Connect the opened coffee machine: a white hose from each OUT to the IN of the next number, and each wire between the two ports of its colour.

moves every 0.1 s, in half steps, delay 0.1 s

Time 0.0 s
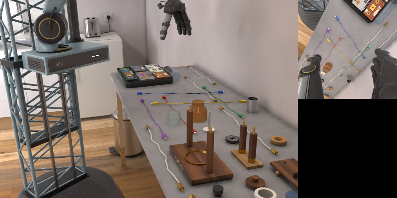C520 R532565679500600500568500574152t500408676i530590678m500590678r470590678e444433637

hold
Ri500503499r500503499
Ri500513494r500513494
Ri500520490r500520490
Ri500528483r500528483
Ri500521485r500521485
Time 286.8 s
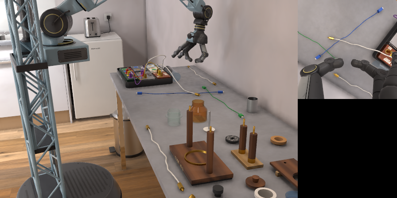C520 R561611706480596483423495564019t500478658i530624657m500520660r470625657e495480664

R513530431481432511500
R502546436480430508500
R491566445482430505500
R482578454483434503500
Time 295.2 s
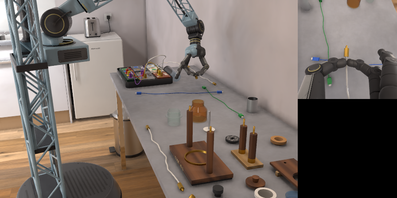C520 R560622687493586450400494503000t500486659i530598675m500507661r470598675e497485671

R510384534498538495500m500491495e480468508
R506396534500546496500t500506496i500498501m500490494r500498501
R500418533502552496500t500507496m500489493
R496442531506560496500t500508495m500488492r500498501
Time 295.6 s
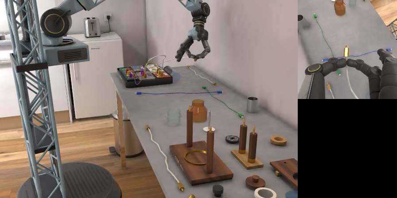C520 R561600694483586453405498531000t500486659i530596676m500507661r470596675e493478672

R493458532509566495500m500487492
R492464531510570494500t500509495i500499500
R490466531508572493500
R487466532508572493500
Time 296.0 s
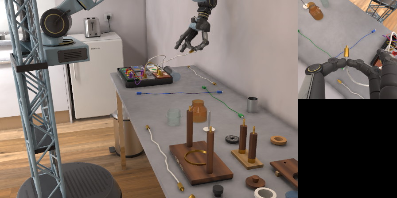C520 R560591701468590470429499571000t500486659i530595676m500507661r470595676e492476671

R487466532507572490500
R488466530505572489500
R486464529505572489500
R484466532505572489500
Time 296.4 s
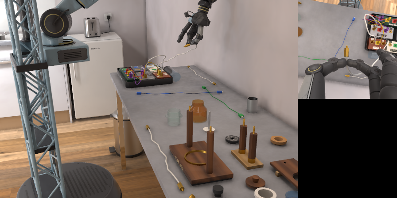C520 R557583708465593491473500596000t500487659i530594676m500507661r470595676e489470668

R483468536503572488500
R476474546502572487500
R466482561502570487500
R455490576501570485500
